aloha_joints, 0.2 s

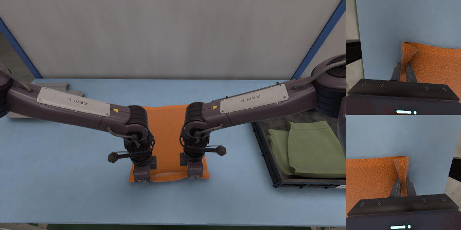R joints 96 18 -124 102 -59 7 79, 386 -69 23, -14 0 -99, -99 -5 14, 15. L joints 97 24 -126 108 -58 5 83, 371 99 23, -14 -1 -99, 99 5 -14, 14. Torso joints 760. Base. Head 0 49. Camera 135 0 648, 66 0 -76, 0 -100 0
[1.690, 0.422, -2.192, 1.877, -1.009, 0.080, 1.451, 0.13, 1.678, 0.310, -2.167, 1.775, -1.023, 0.127, 1.378, 0.13, 0.760, 0.000, 0.000, 0.000, 0.001, 0.851]

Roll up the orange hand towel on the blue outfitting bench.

[1.684, 0.408, -2.184, 1.821, -1.030, 0.167, 1.416, 0.11, 1.670, 0.299, -2.161, 1.718, -1.043, 0.216, 1.338, 0.12, 0.760, 0.000, 0.000, 0.000, 0.002, 0.851]
